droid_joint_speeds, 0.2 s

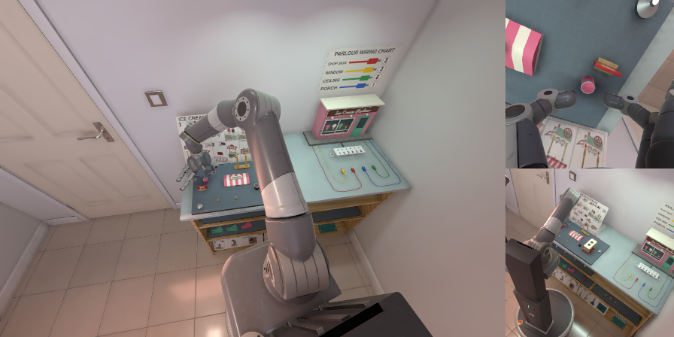R joints 10 57 35 88 -53 56 -73, 651 162 73, -1 3 -100, -14 99 3, 37, tips 0 -32 158, 30 122 159, 0 29 160, -30 124 157. Torso joints 869. Base. Head -21 52. Camera 11 130 881, 58 -23 -78, -36 -93 0

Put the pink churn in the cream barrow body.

[-0.02, 0.03, -0.01, -0.03, -0.01, 0.00, 0.01, 0.75, 0.000, 0.000, 0.000, 0.000, 0.000, 0.000, 0.000, 0.000, 0.000, 0.000, 0.000, 0.000, 0.000, 0.000, 0.000, 0.00, 0.00, 0.00]
